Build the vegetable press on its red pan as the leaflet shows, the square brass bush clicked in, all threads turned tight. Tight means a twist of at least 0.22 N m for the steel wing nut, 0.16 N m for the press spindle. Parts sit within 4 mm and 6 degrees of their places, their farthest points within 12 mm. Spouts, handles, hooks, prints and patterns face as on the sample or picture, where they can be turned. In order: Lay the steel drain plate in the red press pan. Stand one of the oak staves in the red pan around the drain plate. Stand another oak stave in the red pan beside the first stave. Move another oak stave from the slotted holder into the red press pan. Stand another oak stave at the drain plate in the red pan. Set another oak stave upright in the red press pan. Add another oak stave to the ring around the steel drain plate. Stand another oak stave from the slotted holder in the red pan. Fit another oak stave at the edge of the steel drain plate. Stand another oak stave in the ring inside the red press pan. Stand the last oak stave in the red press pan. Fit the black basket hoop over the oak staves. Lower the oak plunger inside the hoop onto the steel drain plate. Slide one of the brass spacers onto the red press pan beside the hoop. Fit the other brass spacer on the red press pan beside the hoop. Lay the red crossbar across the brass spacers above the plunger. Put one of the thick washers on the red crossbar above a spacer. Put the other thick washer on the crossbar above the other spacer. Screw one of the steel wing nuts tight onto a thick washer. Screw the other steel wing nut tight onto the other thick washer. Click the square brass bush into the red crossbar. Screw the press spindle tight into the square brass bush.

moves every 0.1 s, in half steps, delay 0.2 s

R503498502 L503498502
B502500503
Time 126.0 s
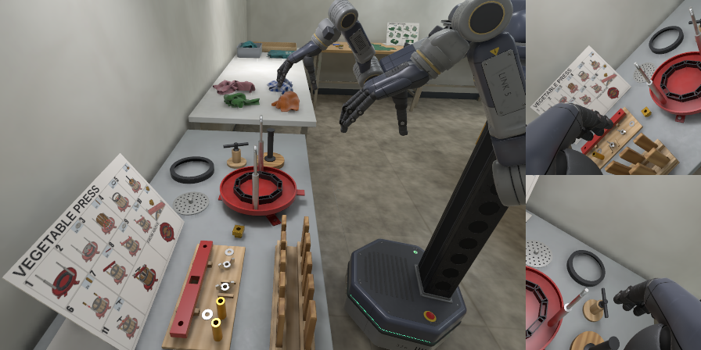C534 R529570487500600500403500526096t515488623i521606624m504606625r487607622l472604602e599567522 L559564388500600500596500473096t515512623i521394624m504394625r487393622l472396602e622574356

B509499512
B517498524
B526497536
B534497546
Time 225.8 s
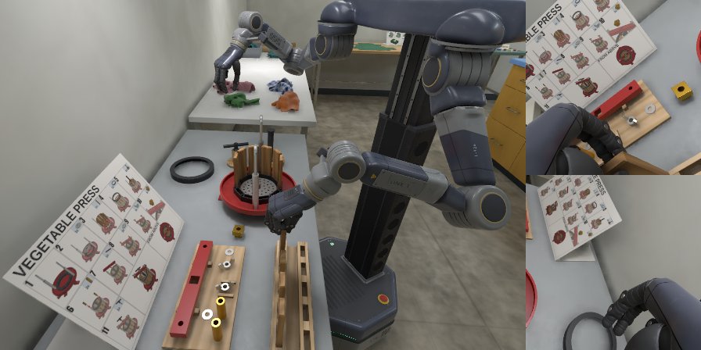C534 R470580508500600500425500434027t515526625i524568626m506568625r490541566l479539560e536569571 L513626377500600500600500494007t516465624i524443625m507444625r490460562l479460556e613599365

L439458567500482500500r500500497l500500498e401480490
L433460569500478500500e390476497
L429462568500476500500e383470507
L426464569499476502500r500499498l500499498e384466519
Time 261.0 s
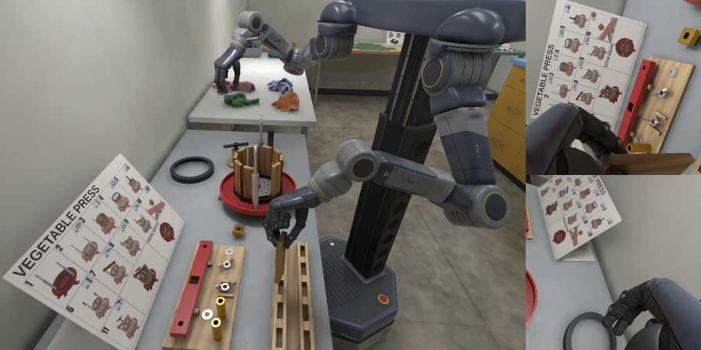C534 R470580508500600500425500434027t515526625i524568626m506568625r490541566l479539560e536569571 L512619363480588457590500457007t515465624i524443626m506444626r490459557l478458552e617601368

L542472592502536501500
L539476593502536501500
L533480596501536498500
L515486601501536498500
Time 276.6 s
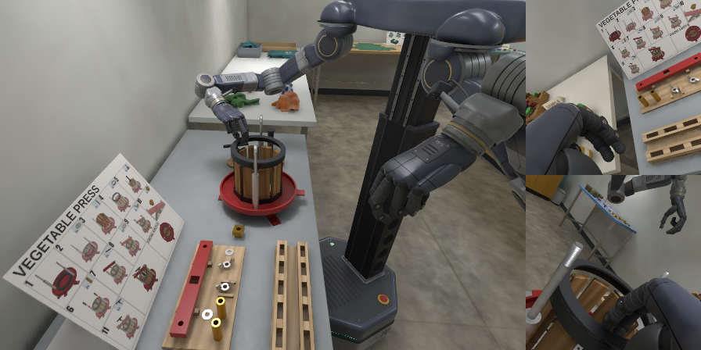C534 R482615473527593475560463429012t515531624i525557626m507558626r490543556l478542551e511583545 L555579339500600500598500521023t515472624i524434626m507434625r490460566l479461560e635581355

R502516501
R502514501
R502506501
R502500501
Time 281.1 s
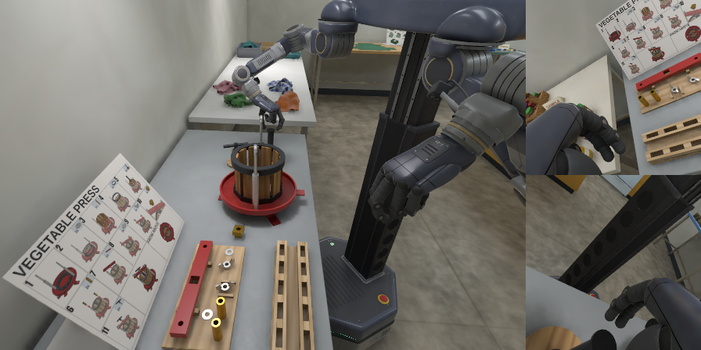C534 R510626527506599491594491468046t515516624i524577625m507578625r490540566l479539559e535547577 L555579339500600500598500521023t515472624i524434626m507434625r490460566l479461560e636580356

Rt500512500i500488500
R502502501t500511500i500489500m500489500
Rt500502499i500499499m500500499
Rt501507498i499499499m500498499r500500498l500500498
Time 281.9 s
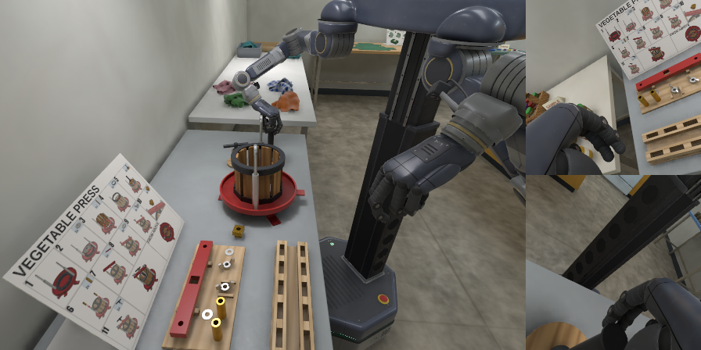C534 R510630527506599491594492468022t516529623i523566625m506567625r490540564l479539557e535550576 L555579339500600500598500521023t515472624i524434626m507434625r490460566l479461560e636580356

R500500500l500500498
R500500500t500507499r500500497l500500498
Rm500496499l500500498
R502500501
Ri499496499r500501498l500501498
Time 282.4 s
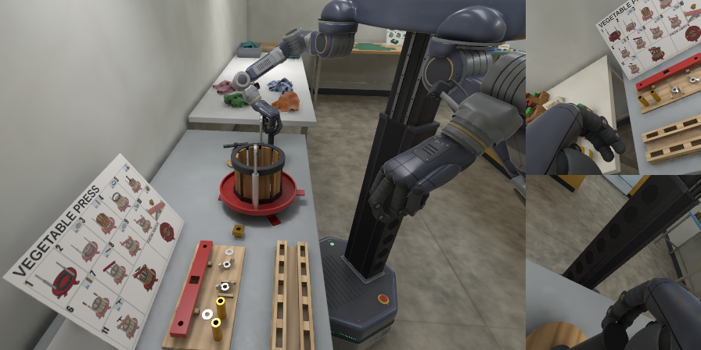C534 R510631526506599491594492468021t516529624i524564625m506566625r490540560l479540554e535550576 L555579339500600500598500521023t515472624i524434626m507434625r490460566l479461560e636580356

R502498501
R504486498e497488501
R510474492r499501499l500501499e502480504
R529470478t500509497i499496499m500495498e508480506
R549470463t500510497i499495499m500494498
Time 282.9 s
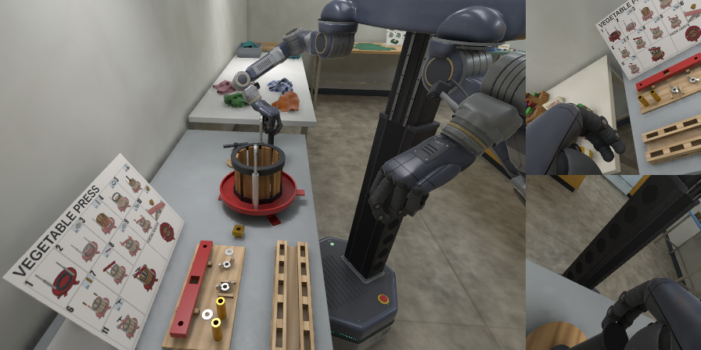C534 R510630526506599491594492468021t515529624i524564625m506565625r490541557l478541552e535550576 L555579339500600500598500521023t515472624i524434626m507434625r490460566l479461560e636580356

R566472448500502500500t500511497i499494499r500501499
R573474436500504500500
R577474431500504500500t500511497r500502499e509502501
R575472430498506499500e503502499
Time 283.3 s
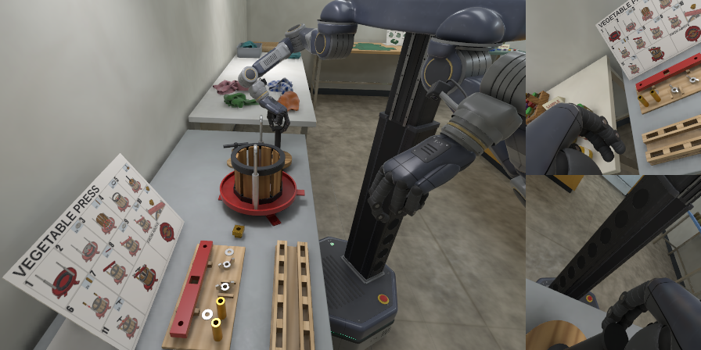C534 R519624519505599492594492467020t515529624i523564625m506565625r490542557l478541551e538547578 L555579339500600500598500521023t515472624i524434626m507434625r490460566l479461560e636580356

R571468429498506499500e494504498
R567464427498508499500e483508493
R560454427498508499500e471508490
R552444429500510500500e458508484
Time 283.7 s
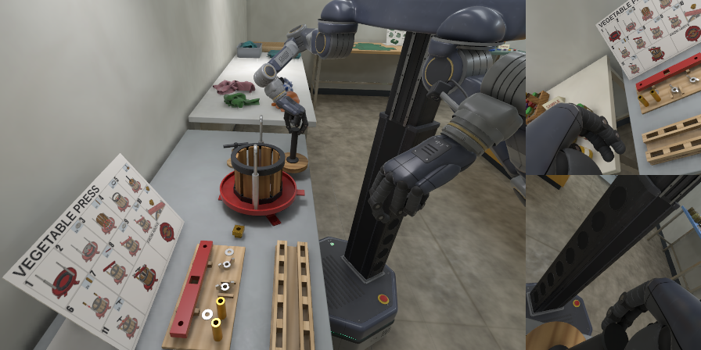C534 R535619503505600492593492464020t515529624i523564625m506565625r490543556l478542551e539548578 L555579339500600500598500521023t515472624i524434626m507434625r490460566l479461560e636580356

R536430430500512500500e446500481
R521420435498514499500e440492475
R506414444498516499500e444482475
R491412451500518500500e447474472
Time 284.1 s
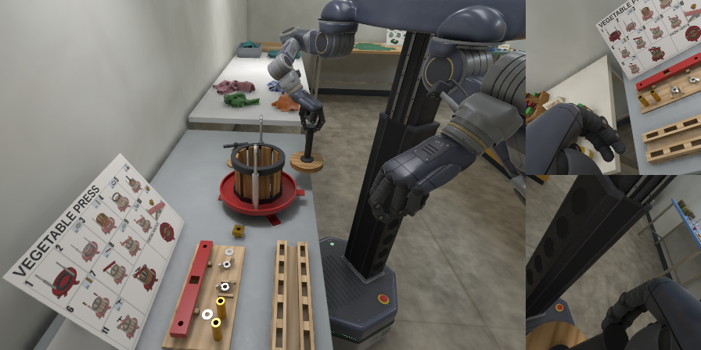C534 R546605485505600491589492456020t515529624i523564625m506565625r490543556l478542551e525548572 L555579339500600500598500521023t515472624i524434626m507434625r490460566l479461560e636580356

R476410456500518500500e452464475
R464410460498518499500e459456475
R452414464497518501500e469458477 Le500502500
R443422467499518502500e472466477
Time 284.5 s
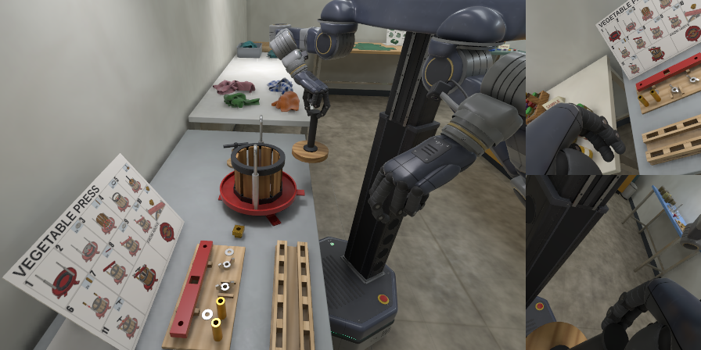C534 R544588476504600491584492446020t515529624i523564625m506565625r490543556l478542551e517543568 L555579339500600500598500521023t515472624i524434626m507434625r490460566l479461560e636580356

R429434470500516500500e473466475
R419446470498516499500e477472477
R411468472500516500500e477480477
R409488474500514500500e474490474
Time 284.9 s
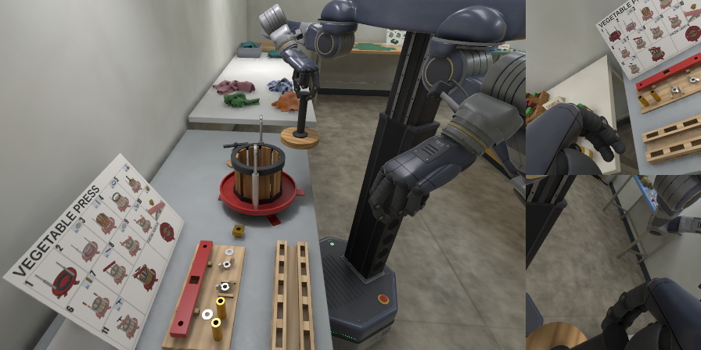C534 R531571468502600490576492436020t515529624i523564625m506565625r490543556l478542551e510534563 L555579339500600500598500521023t515472624i524434626m507434625r490460566l479461560e636580356

R414508477499512502500t501511497i500495499m500493497e476500475
R424518481499510502500e478510478
R437524487e480514480
R449528490501504503500e484514485
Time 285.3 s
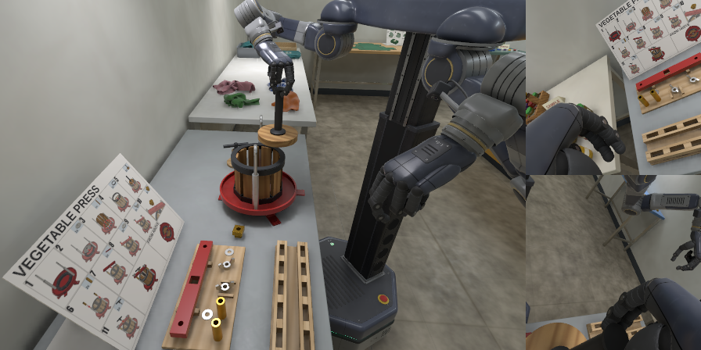C534 R509569461502599490568491428020t515529624i524563625m506565625r490543556l478542551e504533556 L555579339500600500598500521023t515472624i524434626m507434625r490460566l479461560e636580356

R464530493501504503500e489514491
R479528496e493512493
R491520499500502500500
R500512500
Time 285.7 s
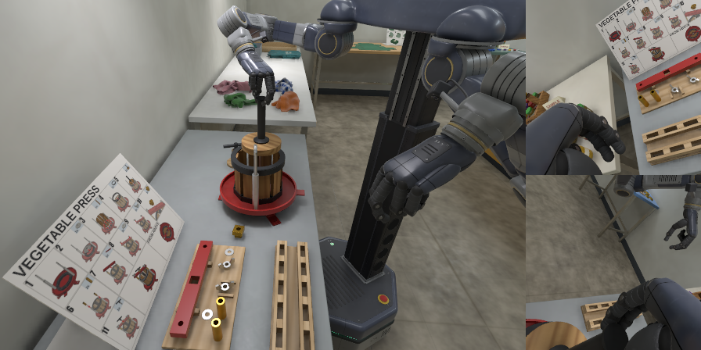C534 R499575459501599490566492426020t515529624i524563625m507565625r490543556l478542551e502535554 L555579339500600500598500521023t515472624i524434626m507434625r490460566l479461560e636580356

R503506502
hold
hold
hold
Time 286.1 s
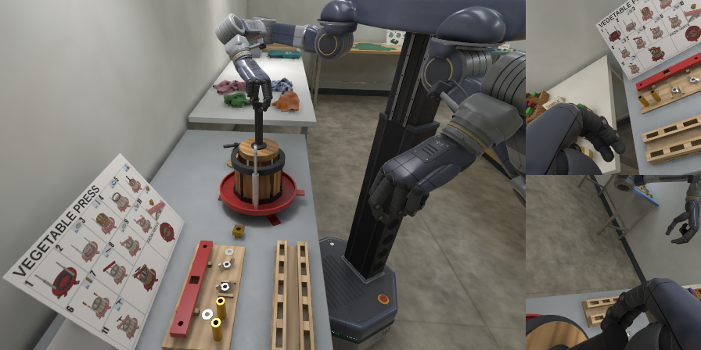C534 R498579459501599490566492425020t515529624i524563625m507565625r490543556l478542551e501538553 L555579339500600500598500521023t515472624i524434626m507434625r490460566l479461560e636580356

R498498499
R494504494
R496520495
R500536500
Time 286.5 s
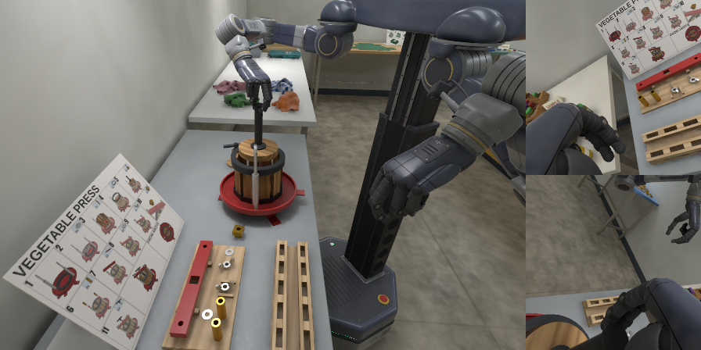C534 R497579458501599490566492425020t515529624i524563625m507565625r490543556l478542551e501538553 L555579339500600500598500521023t515472624i524434626m507434625r490460566l479461560e636580356

R503552502e502526501
R505566503e501528498
R503572502e501534496
R502572501e503538499
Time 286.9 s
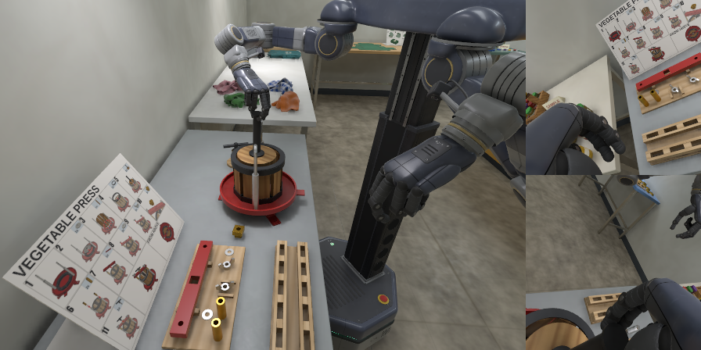C534 R497587458501599490566492425020t515529624i524563625m507565625r490543556l478542551e501542553 L555579339500600500598500521023t515472624i524434626m507434625r490460566l479461560e636580356

R502570501e502538494
R503568502e503536495
R503556502e504528498
R503540502t502511497e500520493
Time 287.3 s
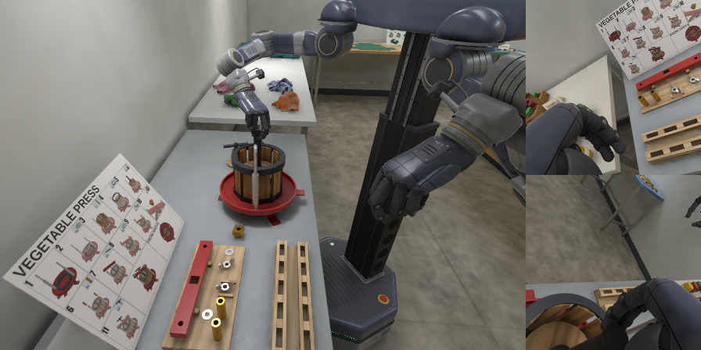C534 R497606458501599490566492425020t515529624i524563625m507565625r490543556l478542551e502552552 L555579339500600500598500521023t515472624i524434626m507434625r490460566l479461560e636580356

R502518501
hold
R502496501
hold
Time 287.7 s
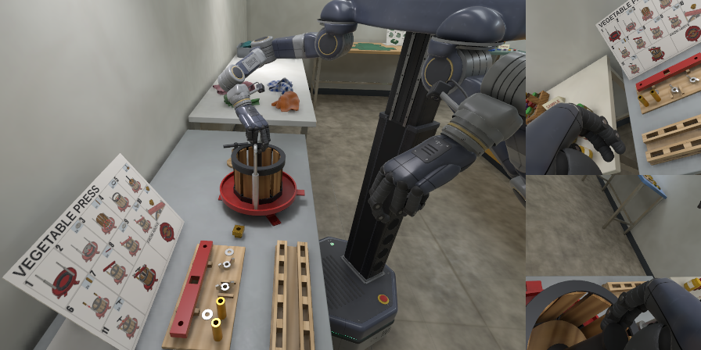C534 R497614458501599490566492425020t516529624i524563625m507565625r490543556l478542551e502555552 L555579339500600500598500521023t515472624i524434626m507434625r490460566l479461560e636580356

hold
hold
hold
hold
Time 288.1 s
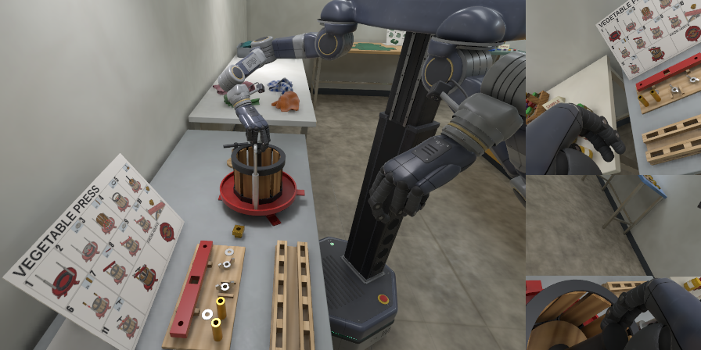C534 R497614458501599490566492425020t516529624i524563625m507565625r490543556l478542551e502555552 L555579339500600500598500521023t515472624i524434626m507434625r490460566l479461560e636580356

hold
hold
hold
hold
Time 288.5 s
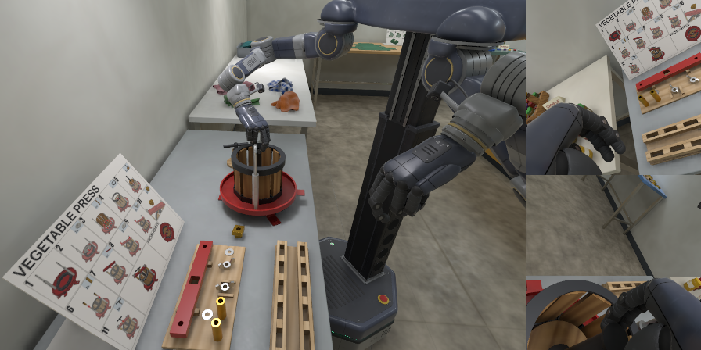C534 R497614458501599490566492425020t516529624i524563625m507565625r490543556l478542551e502555552 L555579339500600500598500521023t515472624i524434626m507434625r490460566l479461560e636580356

hold
hold
hold
hold
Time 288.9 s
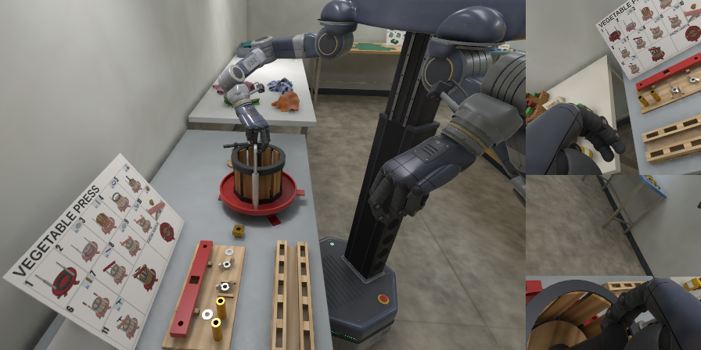C534 R497614458501599490566492425020t516529624i524563625m507565625r490543556l478542551e502555552 L555579339500600500598500521023t515472624i524434626m507434625r490460566l479461560e636580356

hold
hold
hold
hold
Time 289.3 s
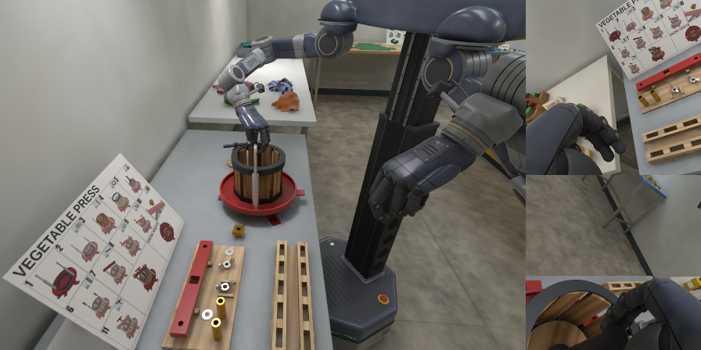C534 R497614458501599490566492425020t516529624i524563625m507565625r490543556l478542551e502555552 L555579339500600500598500521023t515472624i524434626m507434625r490460566l479461560e636580356

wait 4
R503496507
R504494512t500511497
R505494515
R506496513
R504502508
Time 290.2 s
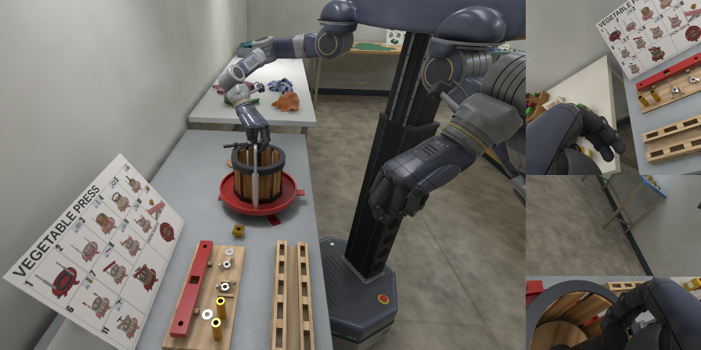C534 R497613459501599490566492425020t516529624i524563625m507565625r490543556l478542551e503555553 L555580339500600500598500521023t515472624i524434626m507434625r490460566l479461560e636580356

R502506501
R499506494
R499508490
R500508493
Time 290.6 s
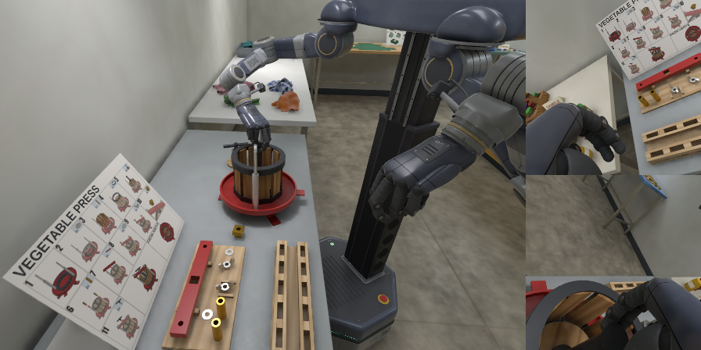C534 R497614460501599490566492425020t516529624i524563625m507565625r490543556l478542551e504556554 L555579339500600500598500521023t515472624i524434626m507434625r490460566l479461560e636580356

R501506496
R501502498
hold
hold
